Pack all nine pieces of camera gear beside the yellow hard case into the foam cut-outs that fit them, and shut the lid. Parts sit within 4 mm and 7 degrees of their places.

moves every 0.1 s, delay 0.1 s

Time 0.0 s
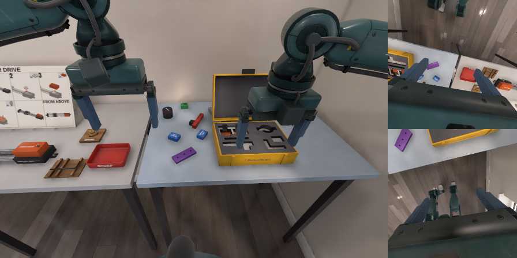C539 R542568318500600501600500506110e610523291 L466555319501600501400501494110e398516288 E496539

hold
E510508
E536526
E567549
E591566
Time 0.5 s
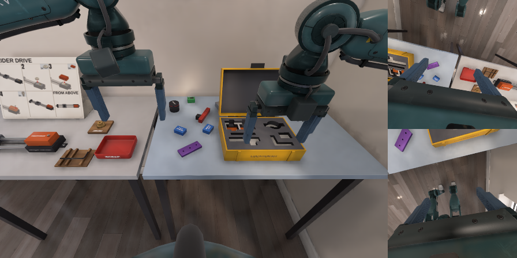C541 R545567316500600501600500502110e613522286 L469554321501600501400501498110e401515292 E499541

E594569
E575555
hold
hold
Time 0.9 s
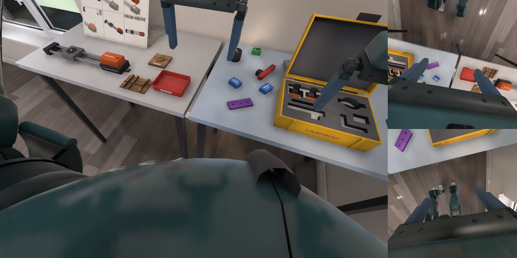C558 R576561296501600500593500463110e626516242 L507548329501600500407501537110e433510329 E522557

hold
hold
hold
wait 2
B501500498
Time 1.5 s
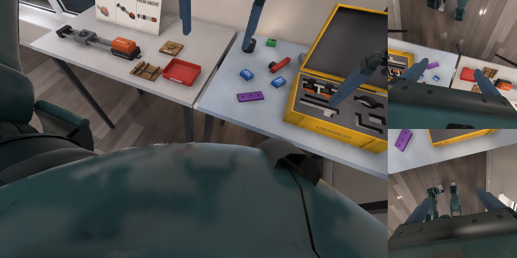C560 R578561293501600500591500459110e627516237 L511548329501600500409501541110e437509332 E524559

B506500491
B512499480
B519498468
B526498457
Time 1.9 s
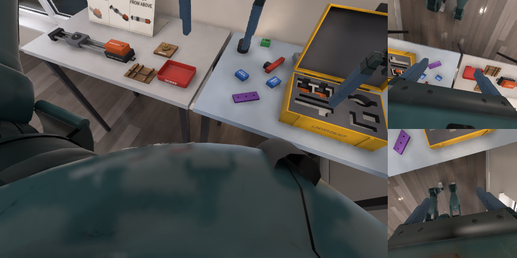C560 R578561293501600500591499459110e626516238 L511548329501600500409501541110e436509331 E524559

B532497447
B537496439
B541496432
B544495426
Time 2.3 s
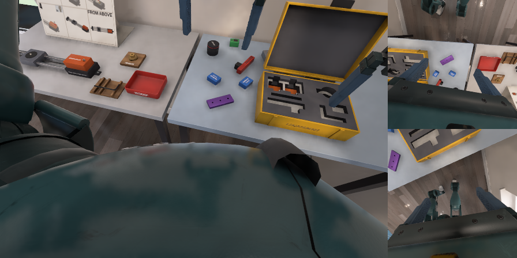C560 R578561293501600500591499459110e626516238 L511548329501600500409501541110e434509329 E524559

B546495423
B548494421
B548494420
B547494421
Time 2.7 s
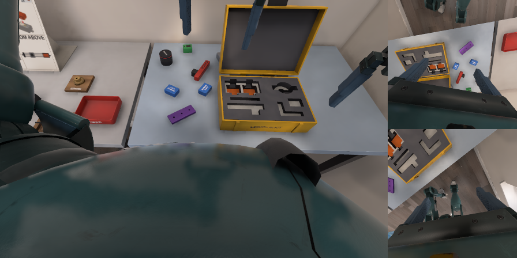C560 R578561293501600500591500459110e625516238 L511548329501600500409501541110e433509328 E524559

B545495424
B542495429
B539496435
B534497443
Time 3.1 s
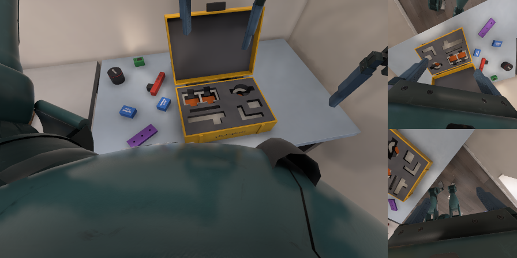C560 R578561293501600500591500459110e625516238 L511548329501600500409501541110e434509329 E524559

B529497452
B523498462
B516499473
B509500484
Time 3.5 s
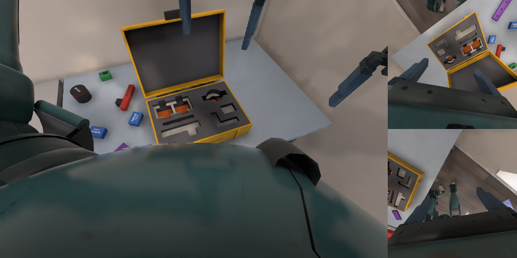C560 R578561293500600500591500459110e627516237 L511548329501600500409501541110e437509332 E524559

hold
hold
hold
hold
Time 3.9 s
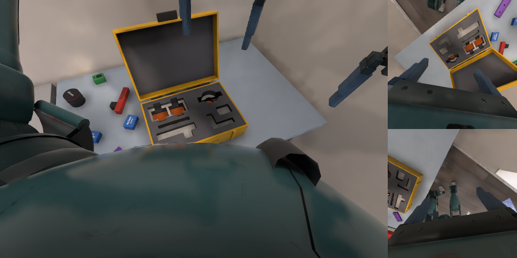C560 R578561293501600500591500459110e627516237 L511548329501600500409501541110e437509332 E524559

hold
L498497506501498500460
L494494513502496499460
L489491523503492499460
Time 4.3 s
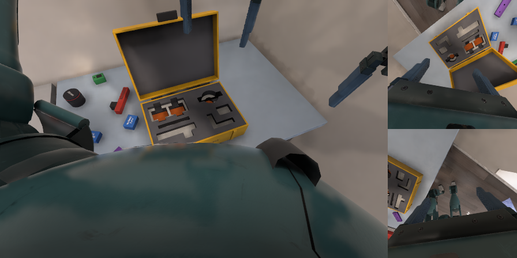C560 R578561293501600500591500459110e627516237 L511547330501600501408501540104e437509332 E524559

L485489532504489498460
L478489540505486498460
L472491545505484499461
L467496546504483500500
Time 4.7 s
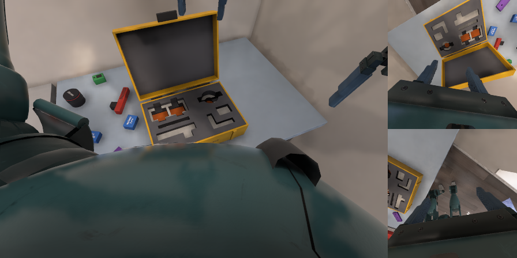C560 R578561293501600500591500459110e627516237 L505543343503600506403501525068e431509331 E524559

L465502545502483500500e481504495
L463507542500483500500
L462509539498483500500
L461514537496483500500
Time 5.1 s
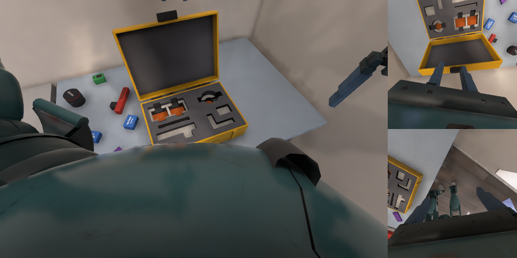C560 R578561293501600500591500459110e627516237 L488543364501600509400502497038e423511329 E524559

L461517535495483500500
L461520532495483500500
L461522529494483499500
L462526525492483497500
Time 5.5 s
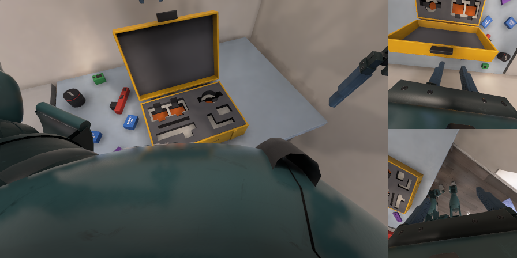C560 R578561293501600500591500459110e627516237 L473550377501600502403501475038e418517328 E524559

L464530522491483496500
L466535517491484496500
L468540512492485496500
L472545506492487495500e491516498
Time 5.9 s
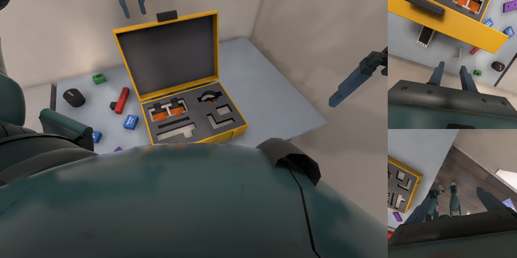C560 R578561293501600500591500459110e627516237 L456565387508599488414501449038e416523329 E524559

L476548501493489495500
L481551496495491496500
L486553492496493497500
L492553489498496498500
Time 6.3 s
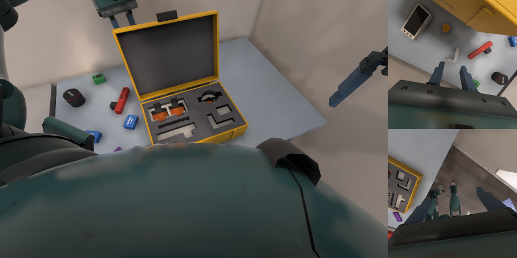C560 R578561293501600500591500459110e627516237 L447583387516597481422501438038e411531327 E524559

L496552488
L499545488
L500537489501501501500
L501527492
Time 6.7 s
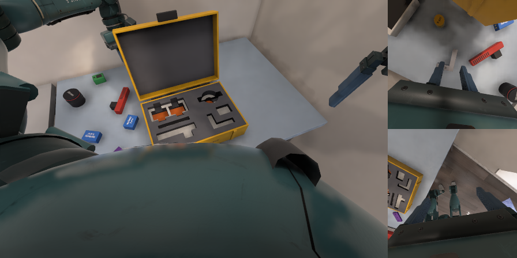C560 R578561293501600500591500459110e627516237 L445606382518596480424501435038e407539325 E524559

L501519495501501500500
L500511497
L500506499
L500503500
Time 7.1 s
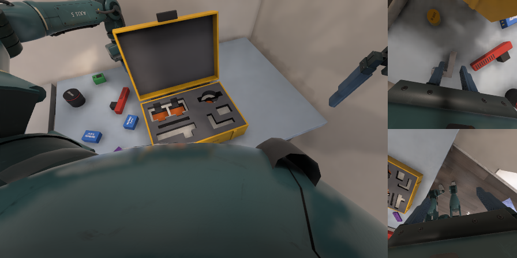C560 R578561293501600500591500459110e627516237 L445614380518597481423501436038e406542324 E524559

hold
hold
hold
L501504501500499501500
L502509501500498501500
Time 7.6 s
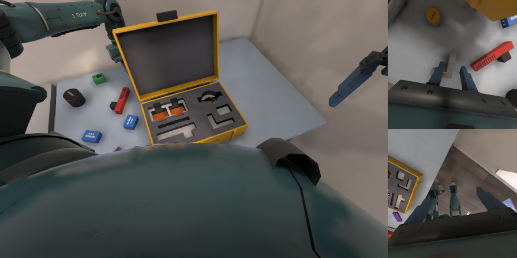C560 R578561293501600500591500459110e627516237 L445615380518597481423501436038e406542324 E524559

L502513501
L501513500
L500509500
L500505500
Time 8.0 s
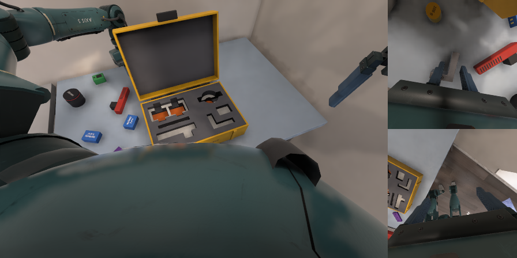C560 R578561293501600500591500459110e627516237 L446620380517597481424501435038e408544325 E524559

hold
L500501500
L500500500500500500469
hold
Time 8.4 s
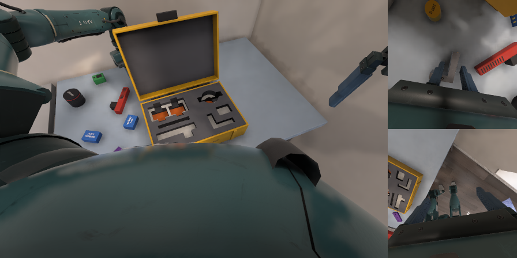C560 R578561293501600500591500459110e627516237 L446620381517597481424501434037e408545325 E524559

L500500500
hold
hold
hold
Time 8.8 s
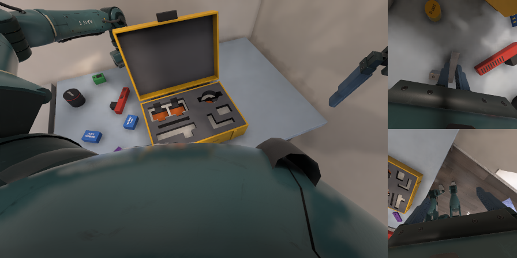C560 R578561293501600500591500459110e627516237 L446620381517597481424501434016e408545325 E524559

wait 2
L500494501
L499485502500499500500
L500474505499497499500e498489499
L500465507499496498500e499487501
L502455509499494498500e500484502
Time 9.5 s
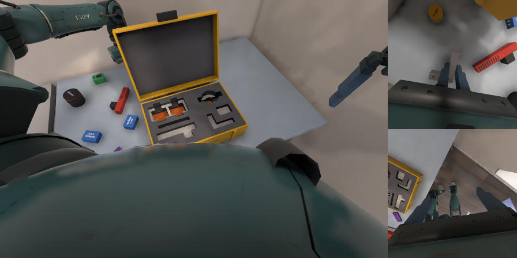C560 R578561293501600500591499459110e627516237 L446615381518597481426501433015e408542325 E524559

L503449510498492499500
L506447509498490499500
L509447508499488499500
L512446507499487499500
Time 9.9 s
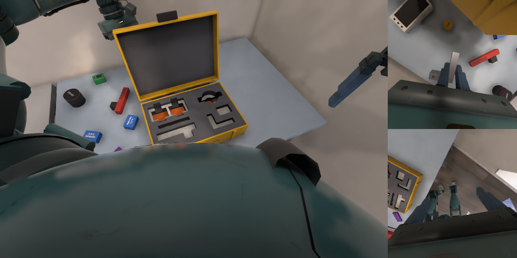C560 R578561293501600500591499459110e627516237 L446597385522596481432501426015e408536325 E524559

L514447505499486499500
L518448502499484499500
L522450499500483499500
L525452495500482499500e502481499
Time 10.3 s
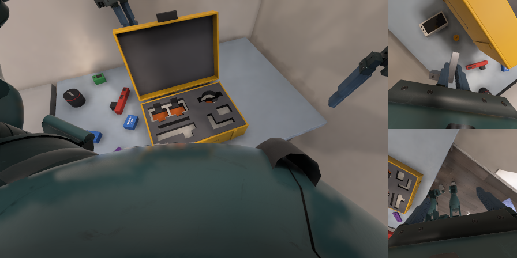C560 R578561293501600500591499459110e627516237 L453572387528595485451500413015e410529326 E524559

L527456491500482499500e501482498
L529460487500481500500e500484497
L533465483500481500500e500487497
L536471477500482501500e500487496
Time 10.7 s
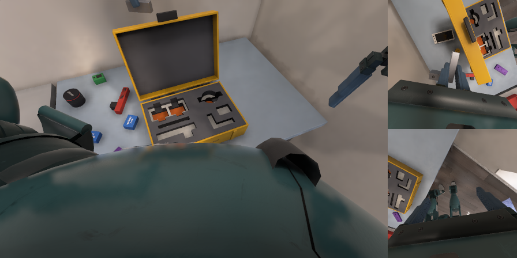C560 R578561293501600500591499459110e627516237 L464553383531595493476501403015e410521325 E524559

L538478472500482501500
L539486468500483501500
L539493466500484500500
L538502464500486501500
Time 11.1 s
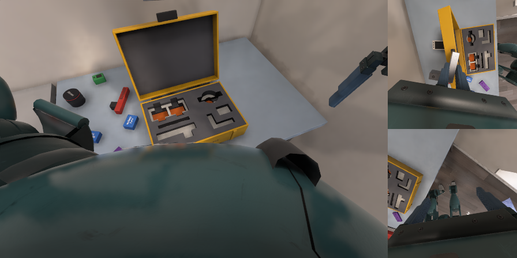C560 R578561293501600500591500459110e627516237 L480543372531595501502501400015e410516324 E524559

L537509463499487501500
L536514463499489501500
L534519464499490501500e510494504
L532523464500491500500
